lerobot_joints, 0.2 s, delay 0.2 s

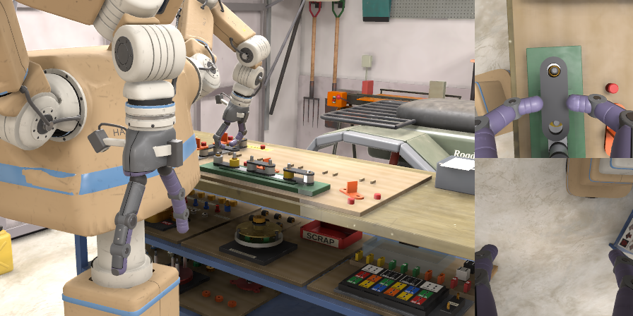R joints -14 142 26 124 -58 40 65, 309 -355 188, 0 0 -100, 0 100 0, 126, tips 0 -74 146, 0 74 147. L joints 33 141 -71 134 -64 10 -13, -29 572 85, -33 9 -94, 26 96 0, 24, tips 0 21 130, 0 -19 131. Torso joints 467. Base. Camera 692 -953 469, -40 89 -24, 91 41 1
{"right_j1.pos": -14.1, "right_j2.pos": 141.7, "right_j3.pos": 25.7, "right_j4.pos": 123.6, "right_j5.pos": -58.2, "right_j6.pos": 39.6, "right_j7.pos": 64.9, "right_grip.pos": 100, "right_thumb_x.pos": 0.0, "right_thumb_y.pos": -74.4, "right_thumb_z.pos": 146.1, "right_index_x.pos": 0.0, "right_index_y.pos": 73.6, "right_index_z.pos": 146.7, "left_j1.pos": 33.4, "left_j2.pos": 140.9, "left_j3.pos": -70.8, "left_j4.pos": 133.6, "left_j5.pos": -63.9, "left_j6.pos": 10.4, "left_j7.pos": -12.9, "left_grip.pos": 19, "left_thumb_x.pos": 0.0, "left_thumb_y.pos": 21.3, "left_thumb_z.pos": 130.2, "left_index_x.pos": 0.0, "left_index_y.pos": -19.0, "left_index_z.pos": 130.7, "t1.pos": 466.8, "forward.pos": 0.0, "left.pos": 0.0, "turn_left.pos": 0.0}

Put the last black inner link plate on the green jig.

{"right_j1.pos": -14.1, "right_j2.pos": 141.7, "right_j3.pos": 25.7, "right_j4.pos": 123.6, "right_j5.pos": -58.2, "right_j6.pos": 39.6, "right_j7.pos": 64.9, "right_grip.pos": 100, "right_thumb_x.pos": 0.0, "right_thumb_y.pos": -74.4, "right_thumb_z.pos": 146.1, "right_index_x.pos": 0.0, "right_index_y.pos": 73.6, "right_index_z.pos": 146.7, "left_j1.pos": 33.4, "left_j2.pos": 140.2, "left_j3.pos": -71.2, "left_j4.pos": 133.3, "left_j5.pos": -63.8, "left_j6.pos": 10.0, "left_j7.pos": -12.6, "left_grip.pos": 7, "left_thumb_x.pos": 0.0, "left_thumb_y.pos": 15.3, "left_thumb_z.pos": 127.0, "left_index_x.pos": 0.0, "left_index_y.pos": -10.1, "left_index_z.pos": 126.4, "t1.pos": 466.9, "forward.pos": 0.0, "left.pos": 0.0, "turn_left.pos": 0.0}
